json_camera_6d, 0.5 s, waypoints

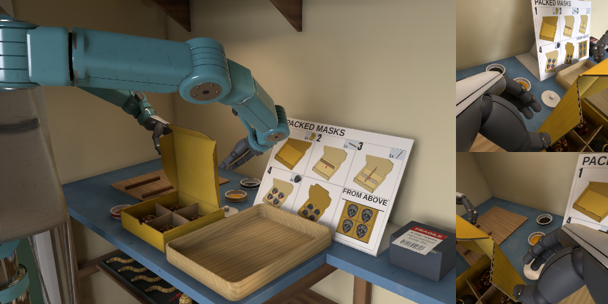R -1 34 1186, -72 59 37, 42 -5 91, 32, tips 15 23 124, 24 70 125, 7 71 125. L -186 -1 1387, 12 83 -54, -92 -11 -38, 32, tips 15 -24 124, 24 -70 126, 6 -70 125. Base. Camera 571, -3 -96 -29
{"right": {"position": [-0.001, 0.034, 1.186], "rotation": [-0.554, -0.805, 0.213, 0.420, -0.049, 0.906], "gripper": 0.032, "thumb": [0.015, 0.023, 0.124], "index": [0.024, 0.070, 0.125], "middle": [0.007, 0.071, 0.125]}, "left": {"position": [-0.186, -0.001, 1.387], "rotation": [0.373, -0.546, -0.750, -0.920, -0.111, -0.377], "gripper": 0.032, "thumb": [0.015, -0.024, 0.124], "index": [0.024, -0.070, 0.126], "middle": [0.006, -0.070, 0.125]}, "base": [0.000, 0.000, 0.000]}

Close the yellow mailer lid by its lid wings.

{"right": {"position": [-0.048, 0.043, 1.191], "rotation": [-0.588, -0.806, 0.070, 0.436, -0.243, 0.866], "gripper": 0.032, "thumb": [0.016, 0.023, 0.124], "index": [0.024, 0.069, 0.125], "middle": [0.007, 0.071, 0.125]}, "left": {"position": [-0.180, 0.020, 1.345], "rotation": [0.239, -0.579, -0.779, -0.936, 0.075, -0.343], "gripper": 0.032, "thumb": [0.015, -0.023, 0.124], "index": [0.024, -0.070, 0.125], "middle": [0.006, -0.070, 0.125]}, "base": [0.000, 0.000, 0.000]}
